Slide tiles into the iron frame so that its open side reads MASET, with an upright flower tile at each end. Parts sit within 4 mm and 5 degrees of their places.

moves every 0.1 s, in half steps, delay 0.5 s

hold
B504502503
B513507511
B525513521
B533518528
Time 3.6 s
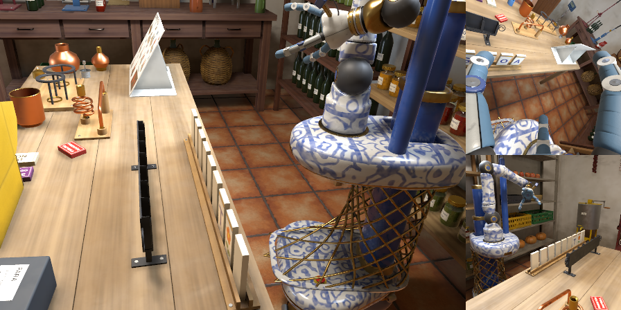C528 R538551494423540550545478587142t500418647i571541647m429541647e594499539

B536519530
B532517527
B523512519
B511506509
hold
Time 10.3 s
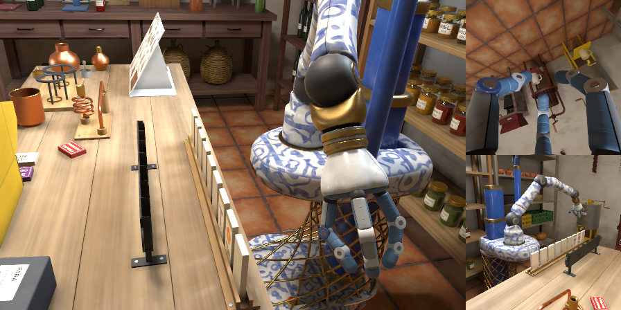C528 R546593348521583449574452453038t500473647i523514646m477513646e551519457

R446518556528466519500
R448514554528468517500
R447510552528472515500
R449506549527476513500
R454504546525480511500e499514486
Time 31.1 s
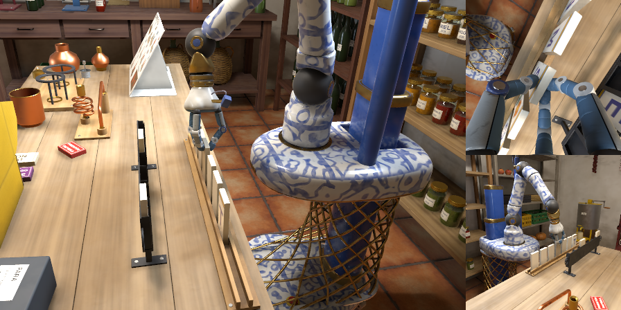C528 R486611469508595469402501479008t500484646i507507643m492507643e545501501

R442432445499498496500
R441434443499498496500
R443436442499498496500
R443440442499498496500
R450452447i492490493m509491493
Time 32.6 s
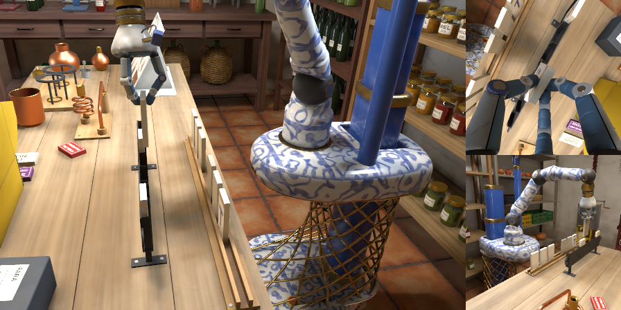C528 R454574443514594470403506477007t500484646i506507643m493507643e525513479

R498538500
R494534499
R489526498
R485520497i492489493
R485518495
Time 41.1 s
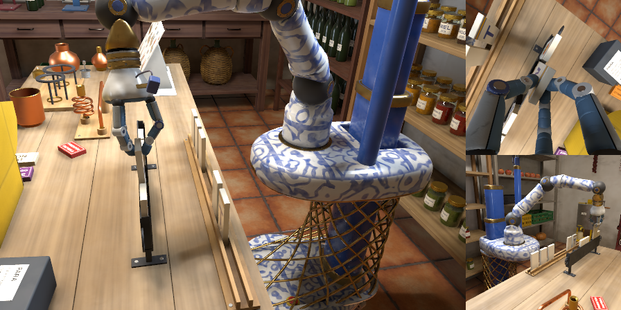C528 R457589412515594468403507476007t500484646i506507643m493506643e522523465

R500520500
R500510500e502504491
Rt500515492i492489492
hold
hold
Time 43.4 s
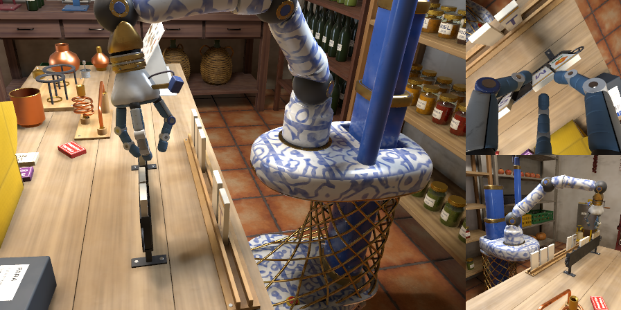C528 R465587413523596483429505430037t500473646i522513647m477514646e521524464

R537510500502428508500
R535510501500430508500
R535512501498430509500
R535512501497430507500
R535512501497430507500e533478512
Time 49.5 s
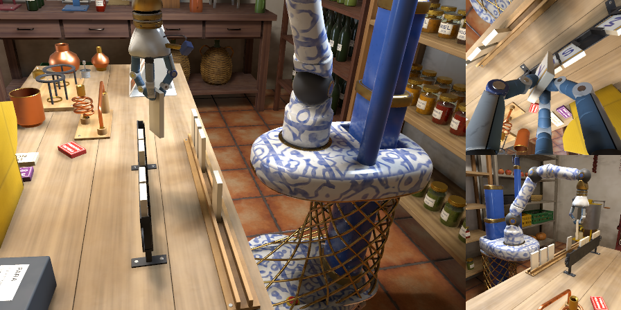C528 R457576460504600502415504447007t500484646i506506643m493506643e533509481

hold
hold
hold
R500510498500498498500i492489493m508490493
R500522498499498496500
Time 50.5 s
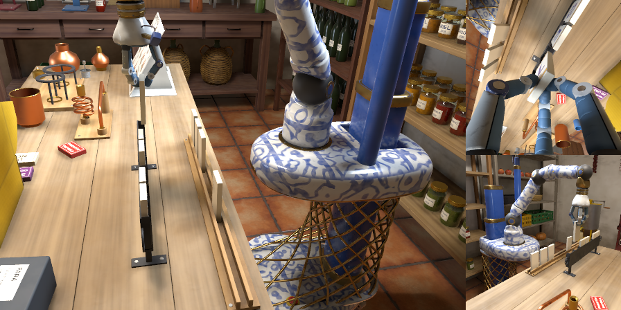C528 R447576472506600501403507478007t500484646i506506643m493506643e524513480

R485518495
R489524496
R498534498
R502544502
R504552501
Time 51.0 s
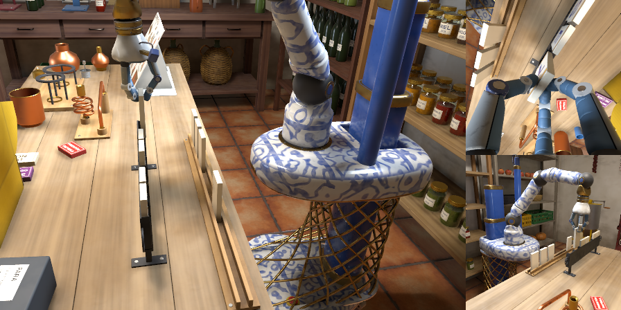C528 R446584472508600501403508478007t500484646i506507643m494507643e521515478

R502552502
R502544500e497510484
R502530500e497508486
R500520500
R500510500
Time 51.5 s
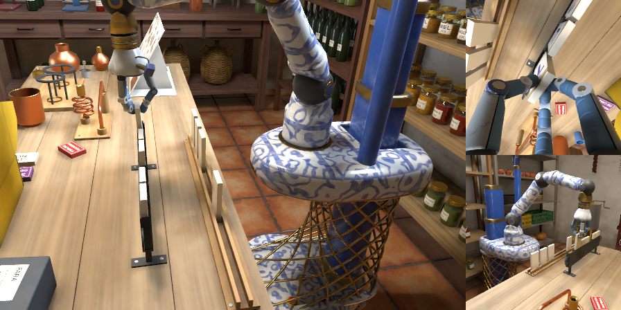C528 R444594471508600501403508478007t500484646i506507643m494507643e519517477

hold
R500500500
hold
Rt500510496i493493495m507493495
Rt500503498i497497498m503498498
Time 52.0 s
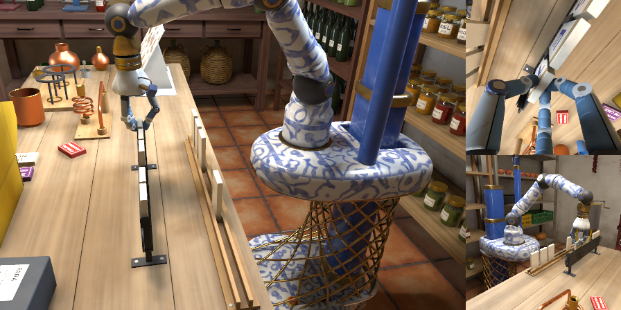C528 R445603471508600501403508478007t500484646i506507643m494507643e519519474

R500498500t500499500i501500500m499500500
Rt500499500i501501500m499501500
R500498500t500499500i502501500m498501500
R500494500t500498500i502501500m498501500
R500490500t500495500i508504501m493503501
R500474502t500492500i512505502m489505502
R505458503t500494500i512504502m489504502
R522456510498500498500i509503502m492503502
R545466521494500499500m495502501
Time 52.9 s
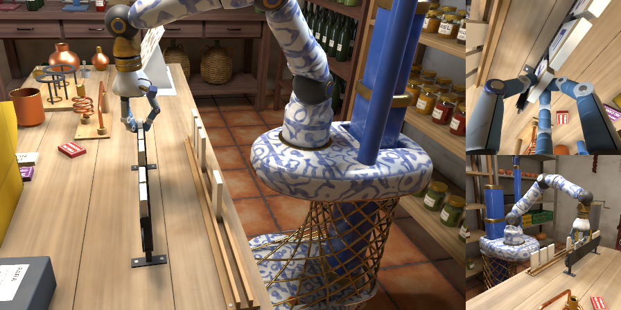C528 R445603471508600501403508478012t500481646i508508643m492508643e519519474

R570488534484500499500m497501501
R591510542475502499500
R600526547473502499500
R600534547473502497500
R591540542477502497500m499500500
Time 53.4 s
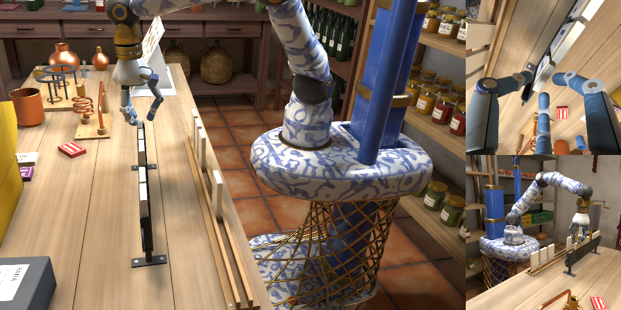C528 R448595473508600499403507478035t500473646i521513646m479513646e524513479

R579544537481502498500i501500500
R554542524489500498500
R527536513496500499500
R507524505
hold
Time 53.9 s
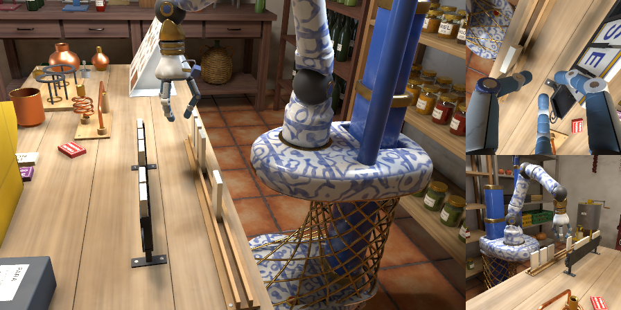C528 R472600483507597476402502478037t500473646i522514646m477513646e542501501

R500500500
hold
R500502500t500502500i499499500m502499500
R498512498t500508500i494496500m507496500
R497524496t500511500i491494500m510494500
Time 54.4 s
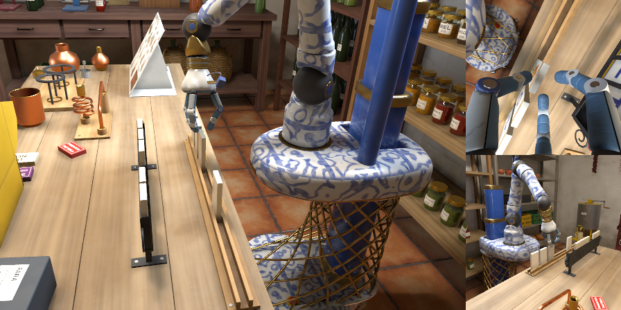C528 R482608487507595469402500479038t500473646i523514646m477513646e544501504

R497530496t500512500i490494500m510494500
R500530500t500505500i491495500
R500522500t500501500i499500500m501499500e485508479
R502514500t500506496i495496496m505495496
Rt500513493i490492492m511492492
R502502502t500516492i485489490m515489490
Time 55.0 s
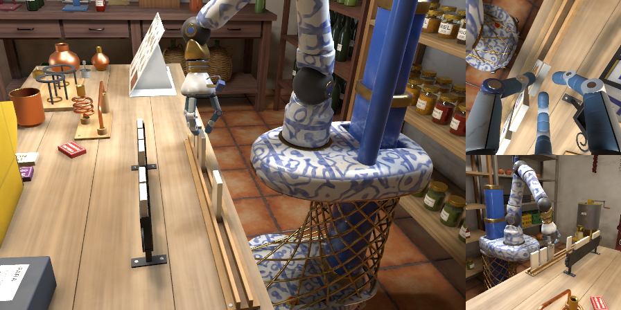C528 R482612487507595470402501479021t500482647i517510646m484509647e540502501

Ri488489491m513489491
R500496500t500516492i492489494m509489493
R500484500t500515493i494489495m507489494
R500468500
R496450499
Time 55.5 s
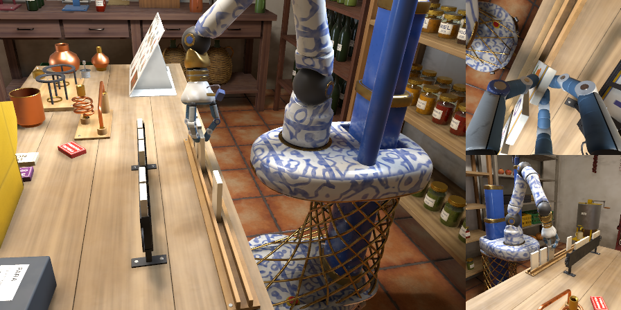C528 R482616487507595469402501479012t500485646i511508645m490508645e539502498

R489440498500500498500t500516492i495488494m506488494
R468430494t500515492i489491492m511491492
R445424493
R433426493501498496500
R428428499
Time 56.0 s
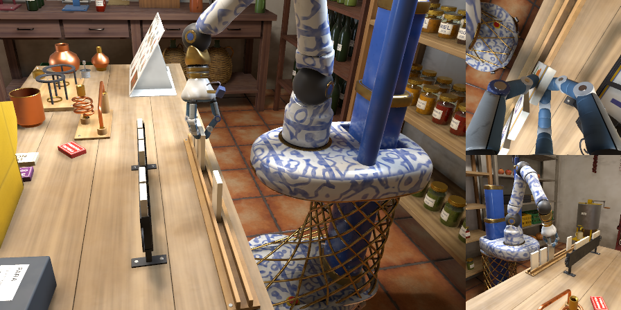C528 R482612487507595470402501479008t500484646i508507644m493507644e543501502

R425430501499498496500
R425430503499498496500
R425432503
R427438505500498498500
R436452505500498498500i491490493m510490492
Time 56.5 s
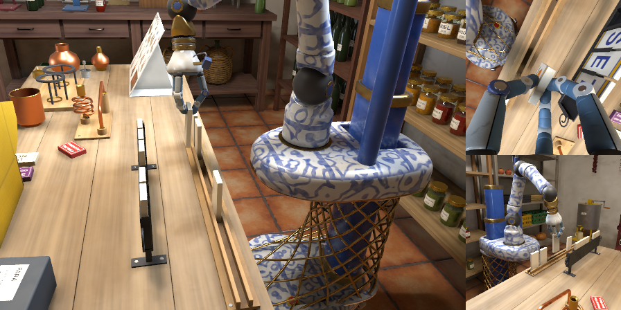C528 R470592486510595470403503478007t500484646i507507643m494507643e538502499

R446470503
R465494501
R482512502
R494512501
R498504500
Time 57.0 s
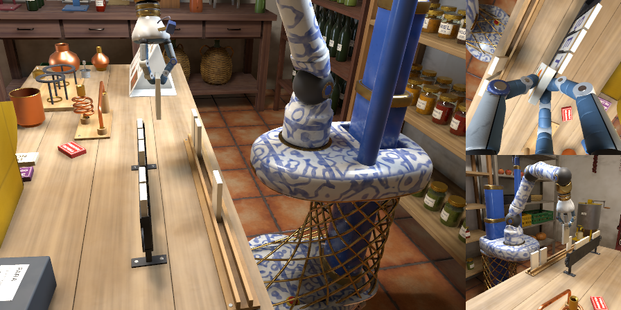C528 R450574487513595471403506476007t500484646i507507643m494507643e521510492

hold
hold
R500512500500500498500e494506491
R500524500
R500534498500500498500
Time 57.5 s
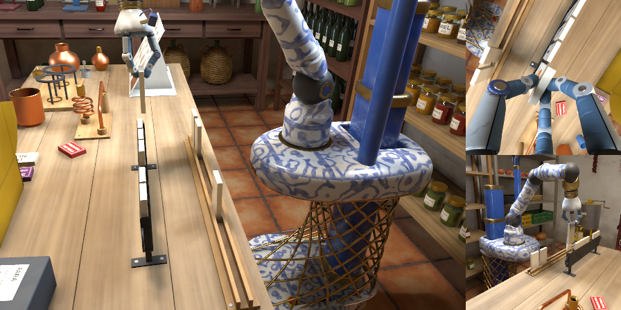C528 R444574487513595470403506476007t500484646i507507643m494507643e516513491

R500538498
R494534499
R489526498
R485520497
R483520495
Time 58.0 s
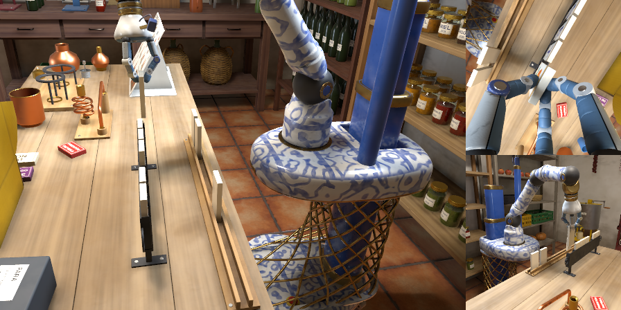C528 R444579487514594470403507476007t500484646i507507643m494507643e515514490

R489526498
R498532500
R502542502
R504552501
R502552502
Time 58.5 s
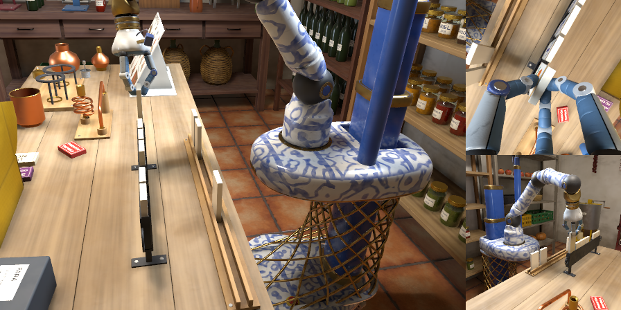C528 R441586486515594470403507476007t500484646i507507643m494507643e511517489

R502544500e491512488
R500532500
R500522500
hold
R500502500
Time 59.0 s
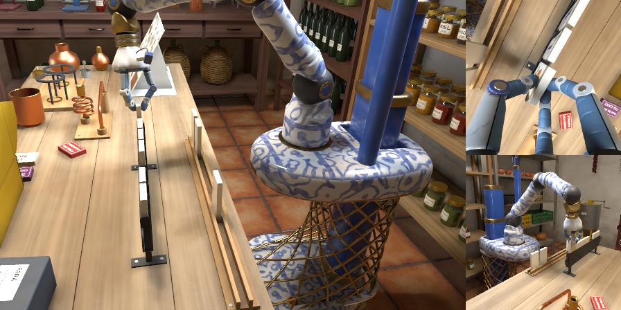C528 R441599486515594470403508476007t500484646i507507643m494507643e509519488

hold
hold
R500500500t500508497i495495497m505495497
Rt500499500i499500500m501500500
Ri501500500m499500500
R500498500t500499500i501501500m499501500
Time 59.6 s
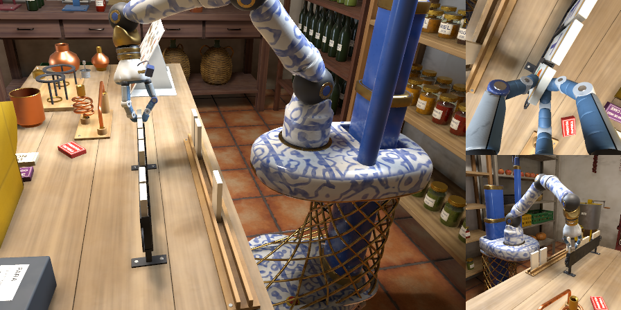C528 R441604486514594470403507476007t500484646i507507643m494507643e508521486

R500496500t500499500i502501500m498501500
R500490500t500498500i503501500m497501500
R500472502t500491499i511504501m489505501
R503456504i512505502m487505502
R516444517i511504502m489504502
R529444533m493502502
R550464555498502502500i504501501
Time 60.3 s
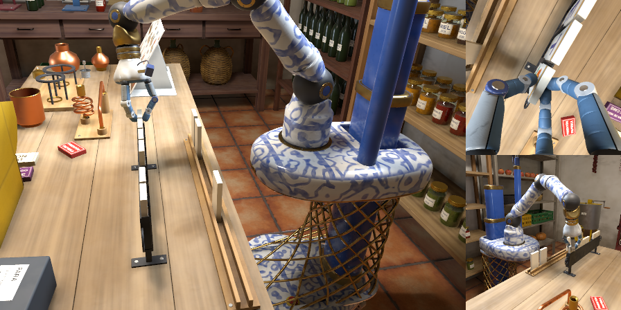C528 R441603486515594470403507476013t500481647i509509644m492509644e508520486

R565490574t500500501
R574508583501500504500e552462532
R572520583501500504500m499500500e549468531
R574528581501502504500
R570534581500502502500
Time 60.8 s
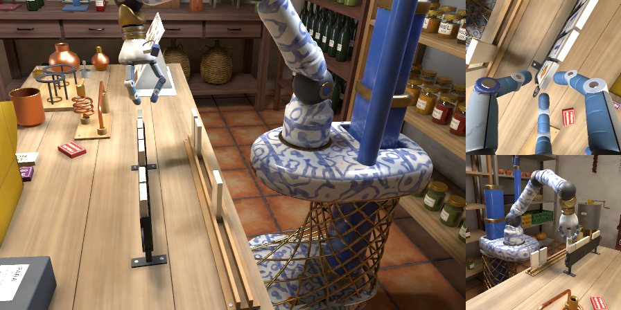C528 R447590493513594469403506477037t500473646i522513646m478514646e516513491

R561546569500500502500
R549558557500500502500
R530556535
R513544516
R503526504
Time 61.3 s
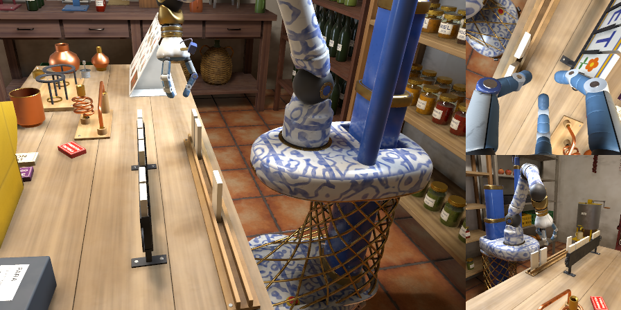C528 R467596515508594468402501478038t500473647i523514646m477514646e529505501

hold
hold
hold
hold
R495512497500502500500t500504499i499499500m502499500
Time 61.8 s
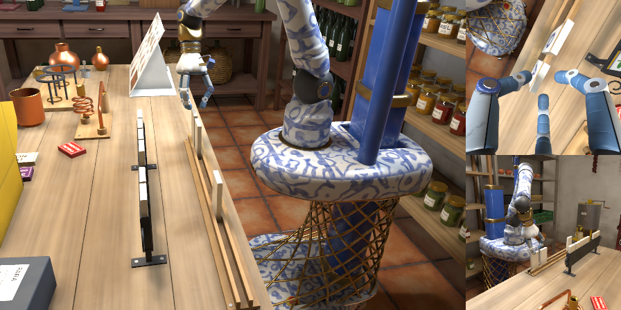C528 R474608523507594468402500479038t500473647i523514646m477514646e526506503

R493526495t500509499i494496500m507496500
R495532497t500512500i490494500m510494500
R498528500t500511500i490494500m510494500
R500520500t500502500i495497500m504497500
R502512500t500503498i496497497m505497497e492506491
Rt500509494i490493493m510493493
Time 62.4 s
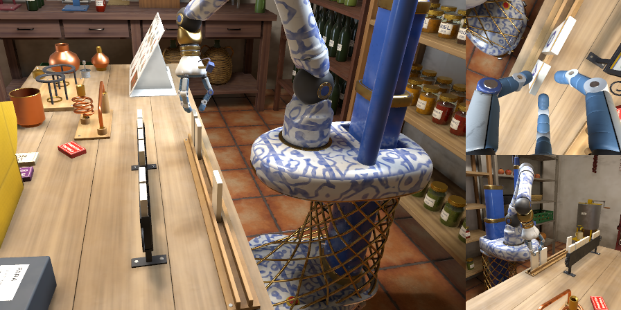C528 R474610523507594468402501479035t500475646i523513646m478513646e526506503

R502502500t500515492i486490490m514490490
R502500502m512490492
R502496502t500515493i492490494m509490494
R500480500t500514494i490491494m510491493
R498462500
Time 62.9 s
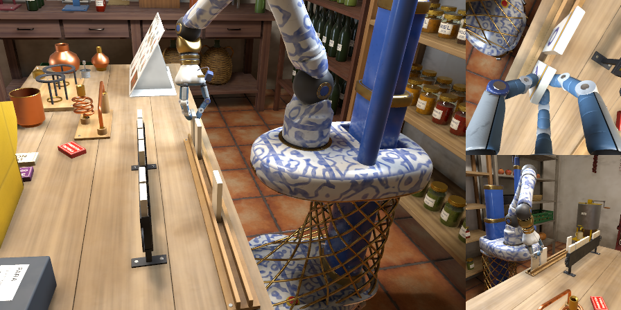C528 R473616522507594468402501479013t500484646i512508645m489508645e521509501

R493444497
R485434495
R472432485
R461438469
R463448440500500498500
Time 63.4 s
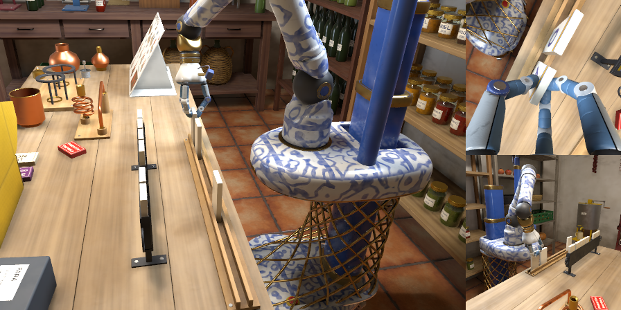C528 R474612522507595468402501480008t500485646i507508643m493507643e524507502

R472454414
R483460399500498498500
R489464396e518496478
R490466394498498498500
R490468392
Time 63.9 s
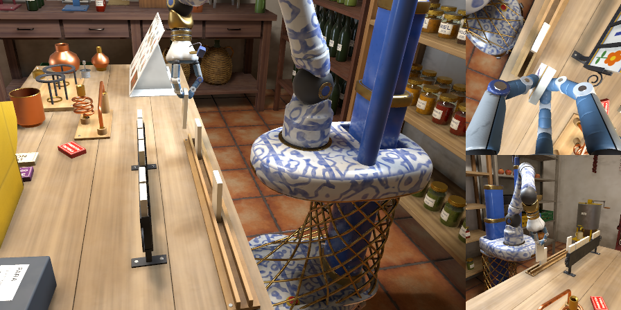C528 R466596515508595469402501479007t500484646i507507643m494507643e529505501

R490468394498500498500
R492468393
R492468393500498498500
R493466395500498498500
R493468395497498496500e487518458
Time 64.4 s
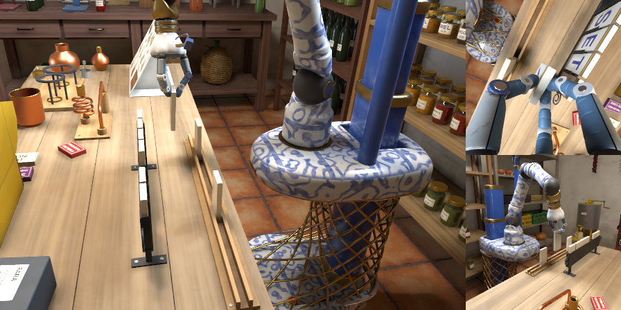C528 R462586487510595469403503478007t500484646i507507643m494507643e534504496

R493468395e484522452
R490468394
R491470396500500498500
R492478402
R495492415
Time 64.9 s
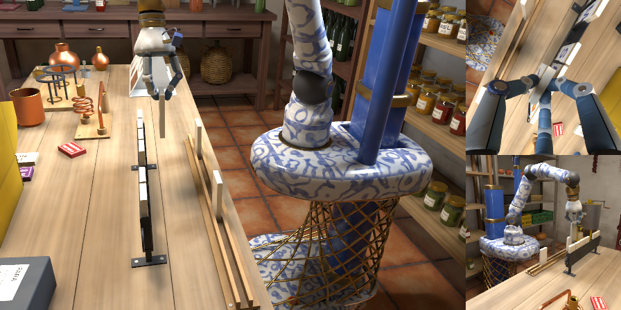C528 R460577459513594470403506477007t500484646i506507643m494507643e532507487

R497508446
R499522474
R498516490
hold
R498500502498500500500
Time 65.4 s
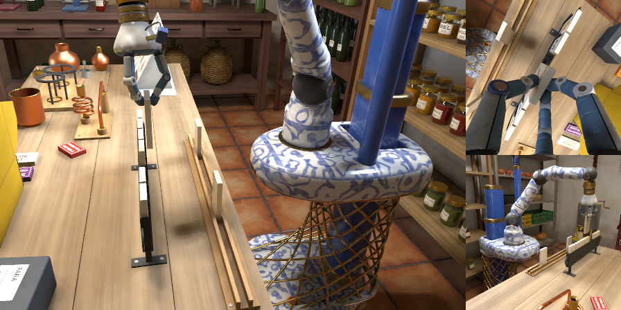C528 R457571432514594471403507476007t500484646i506507643m494507643e526514475

hold
R500500502
R502510502
R502520502500498498500
R502530502
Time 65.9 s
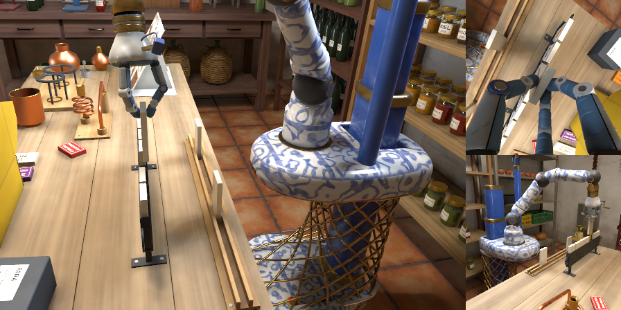C528 R457574428514594470403507476007t500484646i506507643m494507643e525516473

R498538500
R494532499
R489524498
R485520497
R483520497
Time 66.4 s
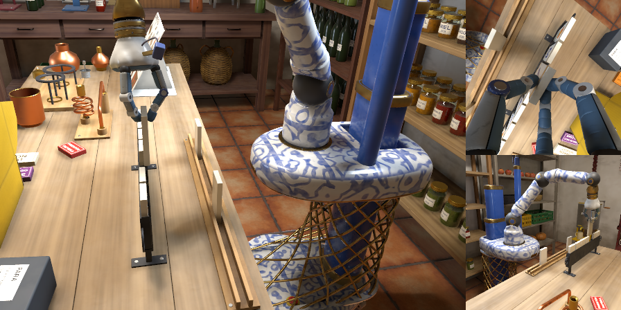C528 R457579428515594469403508475007t500484646i506507643m494507643e525516473

R489524498
R498532498e498508488
R502544500e501508487
R504552501e500506490
R505552503e498506492
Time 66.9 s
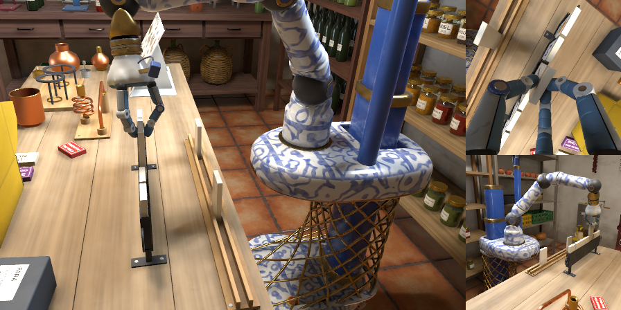C528 R454586428515594469403508475007t500485646i506507643m494507643e522519471

R502544502e496506491
R500532500
R500520500
R500510502
hold
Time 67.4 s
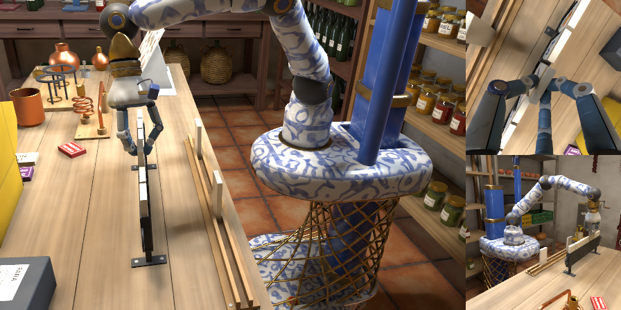C528 R454597428516594469403508475007t500484646i506507643m494507643e522520469

hold
R500500500t500511494i494493495m507493495
R500498500t500504498i498498498m502498498
Rt500499500i501500500m499500500
Rt500499500i501501500m499501500
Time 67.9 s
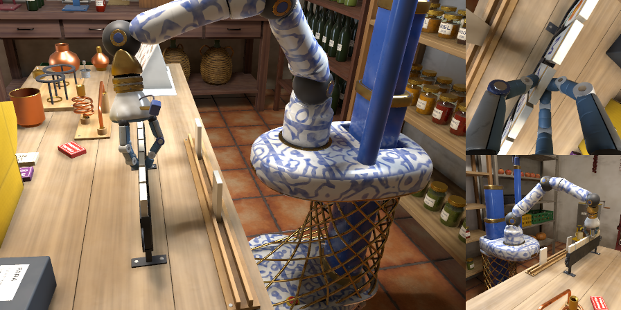C528 R454603428515594469403508476009t500483647i507508643m493508643e521522467

R500496500t500499500i502501500m498501500
R500490500t500498500i502501500m498501500
R500476500t500495500i507503501m494503501
R502460502t500489499i513505502m487505502
R510440508501500506500t500485500i518507503m482508503
R520426516502502512500t500483500i519509502m480509502
R536430527504502522500t500484500i518509501m481509501
R549444537506502529500
R558456543507504531500i507503500
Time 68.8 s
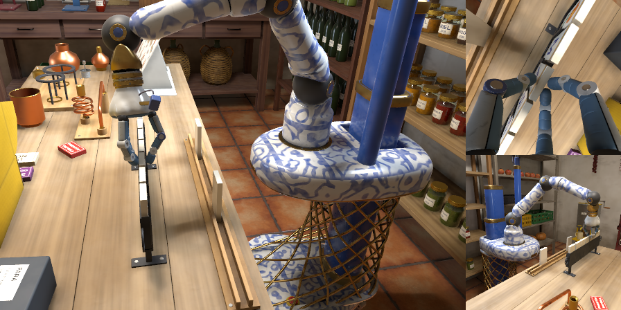C528 R455598428515594469403508476023t500476647i514511644m486511644e522520468

R561464547508504531500
R561470547508504531500i502501500
R558476543506504527500
R546482535504502520500
R530486524
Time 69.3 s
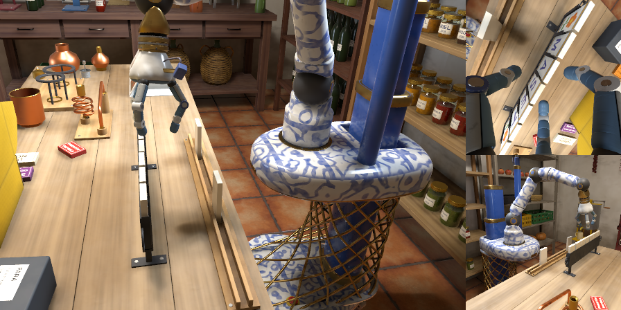C528 R464582435494596473403488478071t500455646i537522646m463522646e542505483

R515492511502500502500
hold
hold
hold
hold
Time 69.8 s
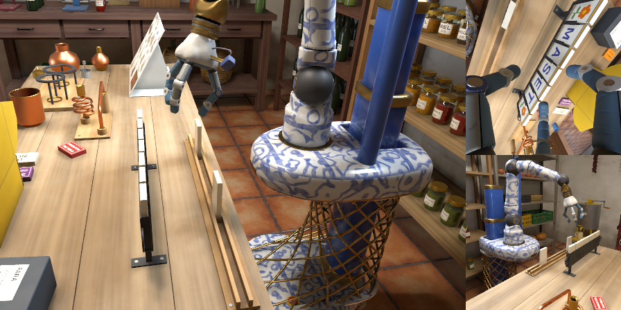C528 R477576446473594478407469479073t500455646i539522646m462522646e552499514

hold
hold
hold
hold
hold
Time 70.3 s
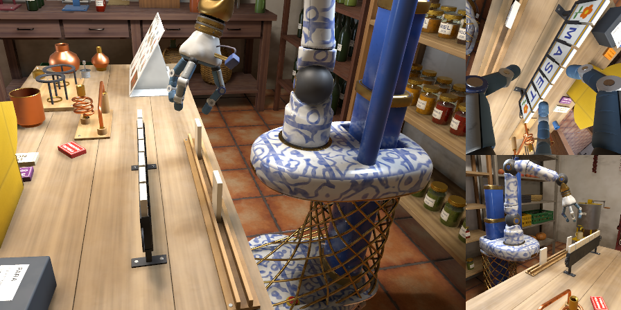C528 R478576446473594479407469479073t500455646i539522646m462522646e552499515

hold
hold
hold
hold
hold
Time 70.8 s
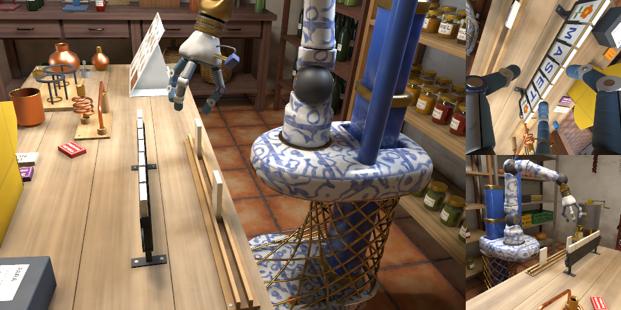C528 R478576446474594479407469479073t500455646i539522646m462522646e552499515

done
